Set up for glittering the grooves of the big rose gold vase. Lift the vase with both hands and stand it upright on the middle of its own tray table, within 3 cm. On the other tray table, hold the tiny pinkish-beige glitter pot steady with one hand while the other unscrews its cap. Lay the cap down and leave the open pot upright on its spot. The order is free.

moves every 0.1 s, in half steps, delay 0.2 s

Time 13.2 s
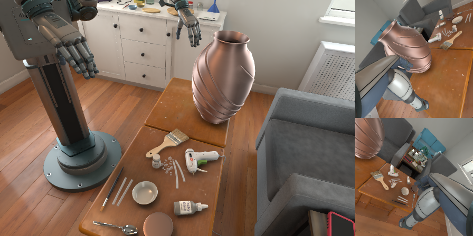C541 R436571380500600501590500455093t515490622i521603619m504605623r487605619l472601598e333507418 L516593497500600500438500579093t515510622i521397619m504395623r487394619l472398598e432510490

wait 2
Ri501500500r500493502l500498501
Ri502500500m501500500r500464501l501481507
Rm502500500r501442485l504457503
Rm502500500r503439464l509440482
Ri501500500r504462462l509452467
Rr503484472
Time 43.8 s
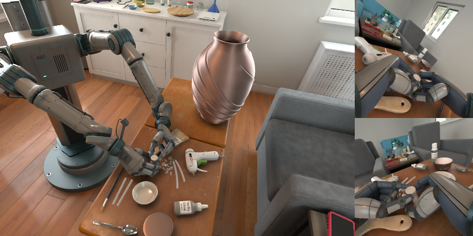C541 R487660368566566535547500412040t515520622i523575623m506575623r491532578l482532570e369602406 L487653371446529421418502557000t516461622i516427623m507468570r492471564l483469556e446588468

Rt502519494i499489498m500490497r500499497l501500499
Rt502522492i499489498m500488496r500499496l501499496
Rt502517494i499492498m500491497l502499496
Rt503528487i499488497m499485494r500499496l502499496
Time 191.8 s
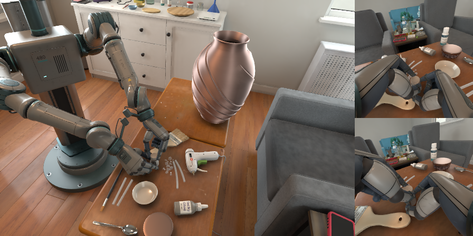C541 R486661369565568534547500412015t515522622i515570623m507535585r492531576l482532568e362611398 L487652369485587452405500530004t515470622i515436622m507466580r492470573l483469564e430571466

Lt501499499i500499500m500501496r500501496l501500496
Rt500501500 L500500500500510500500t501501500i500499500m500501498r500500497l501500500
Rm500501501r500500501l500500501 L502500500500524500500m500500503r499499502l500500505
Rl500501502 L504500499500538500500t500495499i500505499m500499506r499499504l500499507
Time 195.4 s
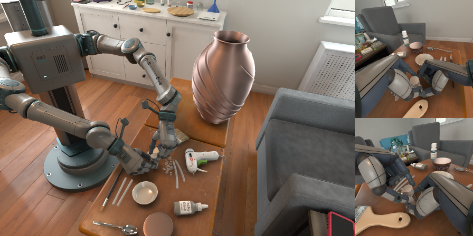C541 R486661369565568534547500412008t515526622i515566623m507533574r492529567l483531559e362611398 L487652369456587477453500588014t515476622i515428623m507465581r491469576l483469565e457601478

Rt500504499i500498500m500500502r499500500l500500503
Rt500503500i500499500m500500504r500500503l500500505
Rt501502500i499500500m500501506r500501504l500501506
Rm500501506r500501504l501501506 L502498502
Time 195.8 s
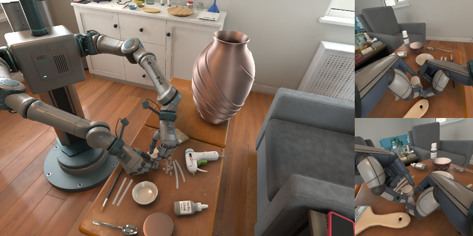C541 R486661369565568534547500412009t515525622i515567623m507533572r492529565l483531558e362611398 L487652369456587477453500588015t515476622i515428623m507464586r492469578l482468570e457601478

Rt500501499m500502506r499501504l501501505 L505498503t500495500i500504500
Rr499500503l500501504 L505498503
Ri500499500m499501503r500500502l500501504 Li500505500
Rt500503500i500498500m499501502r500500501 Lt500489497i501511498m500500499r500500498
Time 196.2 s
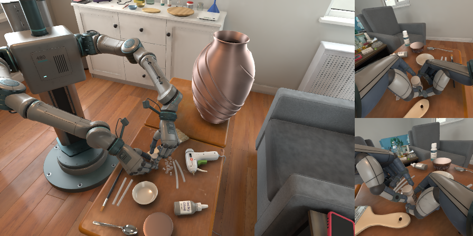C541 R486661369565568534547500412010t516525622i515568623m507533578r492530571l483531563e362611398 L488651369456587477453500588015t515476622i515428623m507464587r492469578l482468570e457601478

Rt501508499i501494499m500499500r500500499l501500500 Lt500499500i500501500m500499500r500500499
Rt501510498i501491499m500499496r500499496l501499496 Lt501493498i501508499m500500499r500500498
Rt500508498i501492499 L500500500500498500500t502486495i502515497m500502496r500501496l501501497
Rt500508498i501491499m500499496r500499496l501500496 L498500500500488500500t502483494i503519496l501501496
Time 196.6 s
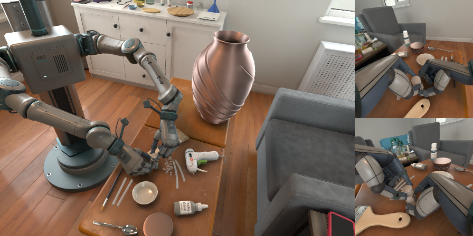C541 R486661369565568534547500412010t515526622i515567623m506535582r492530574l482532567e362611398 L488651370456587477453500588007t515471622i515434623m507464586r492469578l482468570e457601478

Rt501507498i501494499m500499496r500499496l501500497 L498500502500476500500t501488496i501512497m500502496r500501496l502501496
Rt501505499i501496500 L499498504500464500500t501491498i501507499m500502496r500501496l502501496
Rt501504499i500498500m500500499r500500498l501500501 L499498506500454500500t501493498i500504499m500501496r500501496l501501496e492432518
Ri500499500m500500502r500501501l501500503 L497498505500450500500t501495499i500502500m500501496r500501496
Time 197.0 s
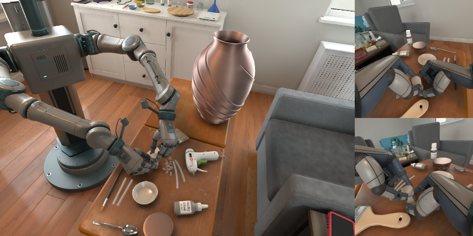C541 R486661369565568534547500412009t515526622i515566623m506534578r492529570l483531562e362611398 L488651370457587474448500585005t515471622i516436623m507466583r492470575l483469566e458597481

Rt501503500m500501504r500501502l500500504 L497500505500450500500t502496499i500501500m500501497r500501496l500499499
Ri500499500m500501504r499501503l500501504 L496500503500450500500t502497499i500501500m500500498r500500497l500499501
Rm500501504r499501503l500501504 L496498503500450500500t501498499i500501500m500499501r500499499l500499502
Rt502502500m500501503l500501504 L498498502502456500500i500501500m500499503r499499501l500499504
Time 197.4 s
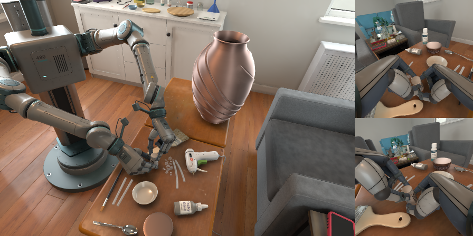C541 R486661369565568534547500412010t514525622i515567623m506533578r492530570l483531563e362610398 L488651370470587460420500560005t515472622i515435623m507467578r492471571l484470562e452581481

Rm500501503r500500502 L498500500502468500500t501499500i500501500m500499504r499499502l500499504
Rt501502499i500499500 L498502498500482500500t501498500r500500502l500499504
Rm500501502l500500502 Lt501496499i500503499l500500502
Lt501495499m500500499r500501498
